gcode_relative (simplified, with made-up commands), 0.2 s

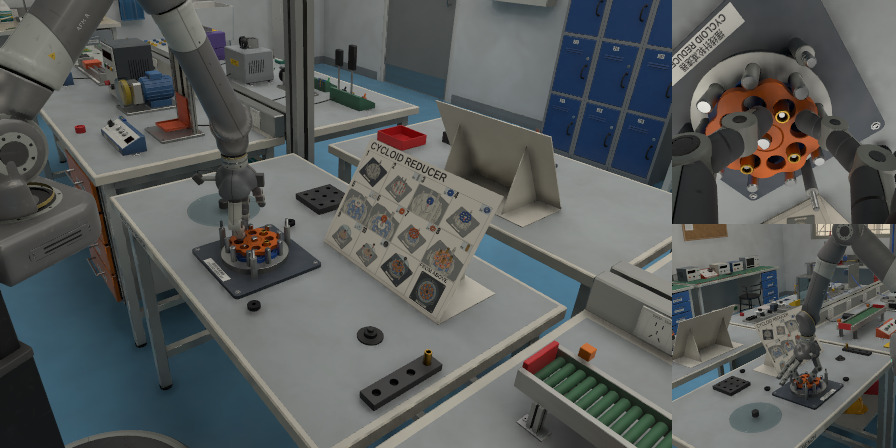R 512 -112 82, 7 3 -100, 90 44 7, 19, tips 0 -22 176, 30 113 166, 0 20 178, -30 114 165. Base. Camera -371 -853 722, 77 41 -48, 48 -88 2

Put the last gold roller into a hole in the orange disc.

G91 G1 X0.0 Y0.0 Z0.0 A0.0 B0.0 C0.0 S20.1
M100 (thumb) 0.0 -1.0 0.1
M100 (index) 0.0 5.2 -4.7
M100 (ring) 0.0 4.2 -4.1
